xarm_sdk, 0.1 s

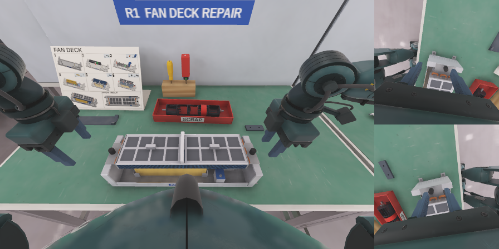R 330 -230 174, 0 0 -100, -100 1 0, 39. L 309 279 196, 1 -2 -100, 100 0 1, 70. Base. Head 0 47. Camera 109 0 496, 68 0 -73, 0 -100 0
right.set_servo_cartesian([329.6, -230.0, 173.5, -179.8, -0.1, -90.5])
right.set_gripper_position(303)
left.set_servo_cartesian([309.2, 279.1, 196.2, 179.3, 0.9, 90.1])
left.set_gripper_position(541)
base.move(0.0, 0.0, 0.0)
head.move(-0.1, 47.1)

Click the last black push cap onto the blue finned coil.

right.set_servo_cartesian([313.6, -242.0, 190.5, -180.1, -0.3, -90.5])
right.set_gripper_position(541)
left.set_servo_cartesian([309.2, 279.1, 196.3, 179.3, 0.9, 90.1])
head.move(0.0, 47.0)
